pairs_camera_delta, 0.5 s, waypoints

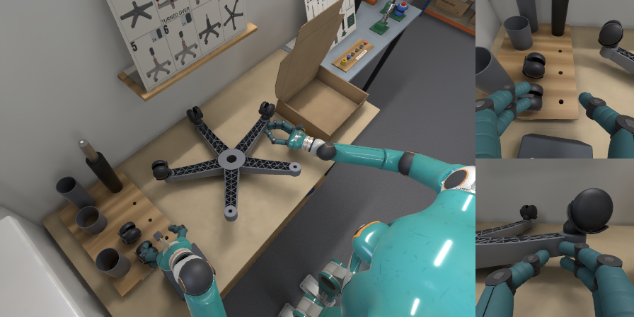R 129 -117 1112, -87 -38 32, 49 -74 46, 13, tips 0 -16 146, 12 14 146, -12 14 147. L -218 227 780, -55 -9 83, 70 -60 40, 63, tips 0 41 146, 12 -40 147, -12 -40 147. Base. Camera 943, 6 -51 -86

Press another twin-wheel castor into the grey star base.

R: position x=-25 y=-28 z=+14 rotation rx=+0.0 ry=+0.2 rz=+0.4 grip=+1 thumb thumb_x=+0 thumb_y=+0 thumb_z=+0 index index_x=+0 index_y=+0 index_z=+0 middle middle_x=+0 middle_y=+0 middle_z=+0 | L: position x=-45 y=+32 z=-4 rotation rx=+0.0 ry=-2.4 rz=-2.6 grip=+1 thumb thumb_x=+0 thumb_y=+0 thumb_z=-1 index index_x=+0 index_y=+0 index_z=+0 middle middle_x=+0 middle_y=-1 middle_z=+0 | base forward=+0 left=+0 turn_left=+0.0
